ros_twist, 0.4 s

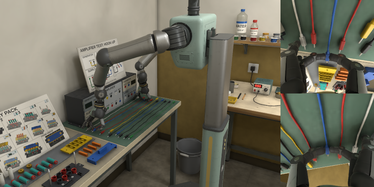R 521 -279 6, 6 -26 -96, 99 -9 9, 8, tips 0 -14 128, 23 92 137, 0 12 130, -23 94 136. L 553 315 26, 9 25 -97, -100 3 -8, 6, tips 0 13 129, 23 -78 145, 0 -11 130, -23 -81 144. Base. Camera -407 1434 815, 46 -81 -36, -88 -48 -3

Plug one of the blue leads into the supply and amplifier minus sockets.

right_twist: {linear: {x: -0.001, y: 0.002, z: -0.001}, angular: {x: 0.00, y: 0.00, z: 0.00}}
right_gripper: {position: 0.015}
right_thumb: {thumb_x: 0.000, thumb_y: 0.000, thumb_z: -0.001}
right_index: {index_x: 0.000, index_y: 0.021, index_z: -0.018}
right_middle: {middle_x: 0.000, middle_y: 0.000, middle_z: 0.000}
right_ring: {ring_x: 0.000, ring_y: 0.003, ring_z: -0.003}
left_twist: {linear: {x: 0.000, y: 0.001, z: 0.000}, angular: {x: 0.00, y: 0.00, z: 0.00}}
left_gripper: {position: 0.000}
left_thumb: {thumb_x: 0.000, thumb_y: 0.000, thumb_z: 0.000}
left_index: {index_x: 0.000, index_y: 0.000, index_z: 0.000}
left_middle: {middle_x: 0.000, middle_y: 0.000, middle_z: 0.000}
left_ring: {ring_x: 0.000, ring_y: 0.000, ring_z: 0.000}
cmd_vel: {linear: {x: 0.000, y: 0.000}, angular: {z: 0.000}}
